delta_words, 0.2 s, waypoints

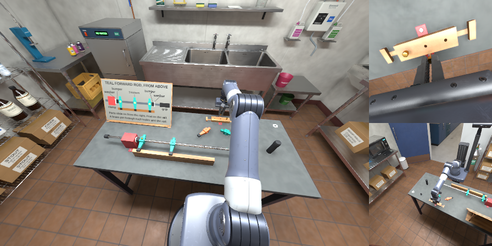R 265 620 650, 0 100 0, -99 0 13, 8. Base. Head 8 48. Camera 1525, 0 74 67, 100 0 0

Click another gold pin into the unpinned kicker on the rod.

R left 38 up 36 near 29 tipaway 0 close 8 B500500501
